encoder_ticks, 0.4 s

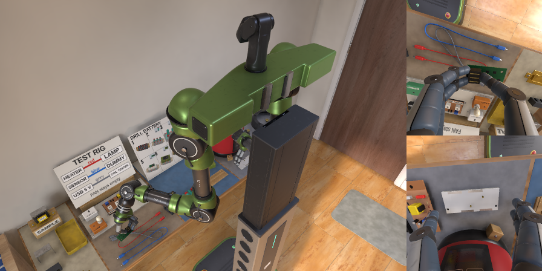R joints 20 -13 87 -40 -64 -97, 339 -381 48, -1 2 -100, -3 100 2, 126, tips 0 -76 146, 12 74 146, -12 74 147. L joints 30 -12 103 -38 -79 -106, 330 444 150, 0 0 -100, -19 98 0, 16, tips 0 17 145, 12 -16 146, -12 -16 146. Torso joints 814. Base. Camera -474 640 1409, 57 -48 -67, -66 -75 -2
2277,1905,3036,1589,1314,945,126,0,-76,146,12,74,146,-12,74,147,2394,1915,3223,1616,1151,841,16,0,17,145,12,-16,146,-12,-16,146,814,0,0,2048

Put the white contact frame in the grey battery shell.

2285,1912,3016,1578,1331,951,126,0,-76,146,12,74,146,-12,74,146,2394,1915,3223,1615,1151,841,1,0,0,138,12,2,138,-12,1,139,814,0,0,2048
